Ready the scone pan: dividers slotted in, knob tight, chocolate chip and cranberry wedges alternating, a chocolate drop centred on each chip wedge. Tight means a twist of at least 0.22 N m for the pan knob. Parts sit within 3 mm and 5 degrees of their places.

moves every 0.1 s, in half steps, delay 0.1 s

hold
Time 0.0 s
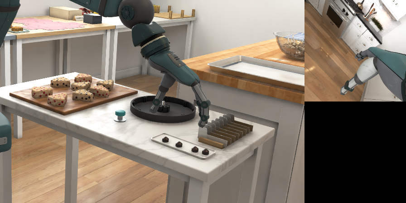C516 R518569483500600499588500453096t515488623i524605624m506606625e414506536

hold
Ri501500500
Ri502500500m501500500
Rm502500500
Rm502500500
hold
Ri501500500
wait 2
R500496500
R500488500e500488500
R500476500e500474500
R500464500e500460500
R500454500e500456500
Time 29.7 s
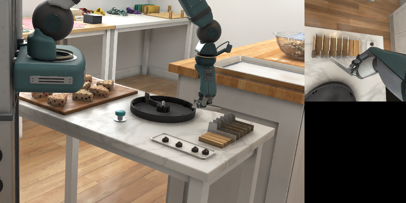C516 R547597605482580557523560424000t515541623i524554625m505553624e487473583

R490496557500412500500
R489496559500412500500
R487498559500410498500
R483498559500410498500
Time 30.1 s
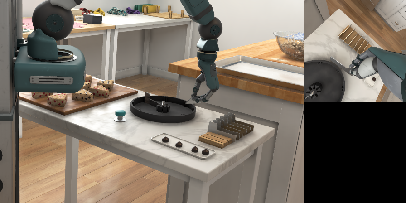C516 R544596616451580536564560453000t515541623i524554625m505553624e488475589

R483496559500412500500
R483496559500412500500
R481498559500410500500
R477496558500410500500
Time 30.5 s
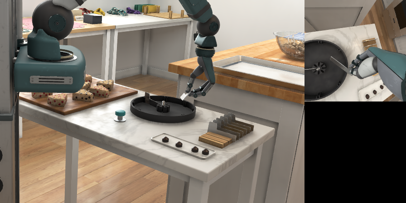C516 R540596627440580500580560500000t515541623i524554625m505553624e488477596

R477496558500412500500
R475496558500412500500
R474498556500412500500t500514495i498492497m500493496
R472496556500410500500
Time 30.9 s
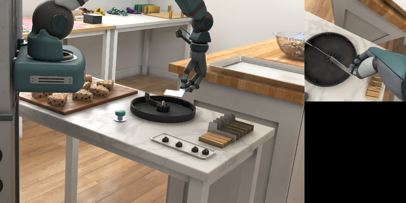C516 R535595639455580460560560553000t515541623i524554625m505553624e486480606

R472496554500410500500
R470496552500410500500
R468498550500412500500
R468498550500412500500
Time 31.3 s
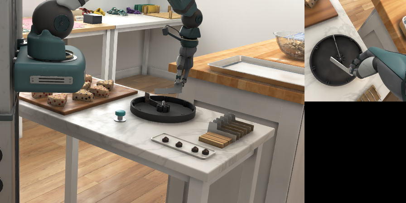C516 R531595648483580442522560577000t515541624i524554625m506553624e483481611

R468498548500410500500
R468496546500410500500
R467496544500412500500
R467496544500412500500
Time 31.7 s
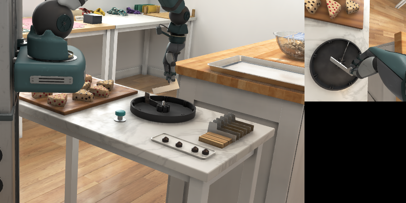C516 R525594658521580444472560575000t515541624i524554625m506553624e478481617

R469496544500412500500
R469496544500412500500
R471500540500414500500
R475510534500424500500
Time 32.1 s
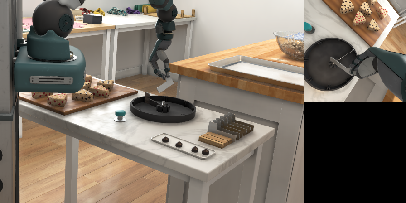C516 R520594668550580467434560544000t515541624i524554625m506553624e472480621

R480522527500440500500
R487542519500460500500
R493554510500478500500
R498540504500490500500
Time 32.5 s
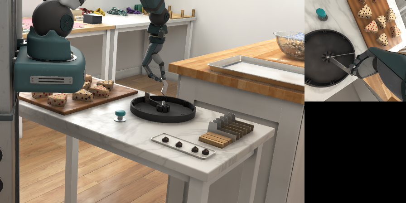C516 R517600674559580488422560516000t515541624i524554625m506553624e470481624

hold
hold
hold
R498500496500502500500
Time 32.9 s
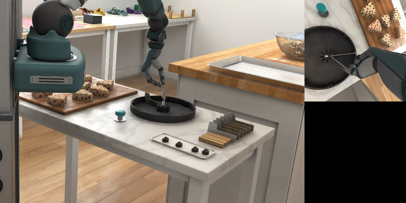C516 R517603674559580490422560514000t515541624i524554625m506553624e471484626

R496502494500504500500
hold
hold
R502506500
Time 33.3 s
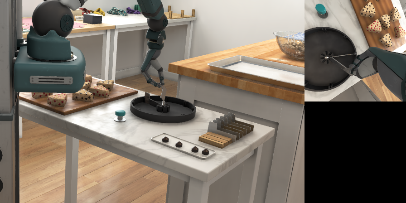C516 R516604674559580489422560516000t515541624i524554625m506553624e471484626

R500514500
R500518500500496500500
R500518502500492500500
R500520502500488500500
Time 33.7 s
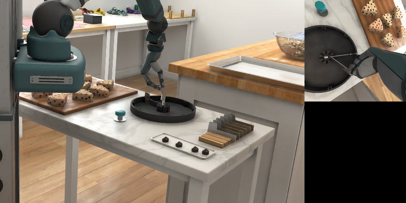C516 R516606674559580490422560514000t515541624i524554625m506553624e471485627

R500520502500488500500
hold
R500506496
R501502492
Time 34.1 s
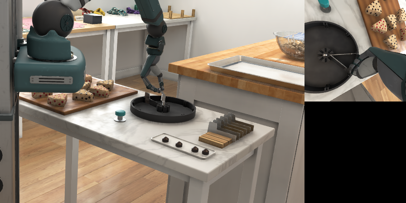C516 R516609674560580493421560509000t515541624i524553624m506553624e472487628

R501504492
R500506496500498500500
R502508498500496500500
R506506498500496500500
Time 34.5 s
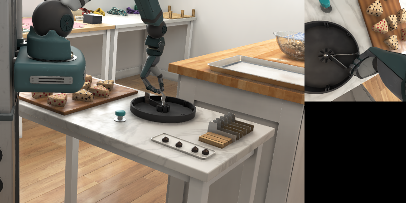C516 R516610674560580494421560509000t514540624i523553624m506553624e472487628

R510502499500496500500
R512498499500494500500
R514496499
R516498499500498500500
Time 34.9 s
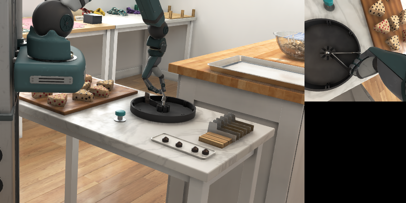C516 R518610674560580496420560506000t514540624i524553624m506553624e473488628

R514500499
R514506499500498500500i499494498m500493496
R514512499
R512516499t501517493
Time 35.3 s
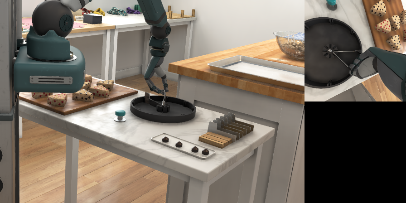C516 R520611674560580496420560505000t515539624i524553624m506553623e474489628

R510516499
R508512499
hold
hold
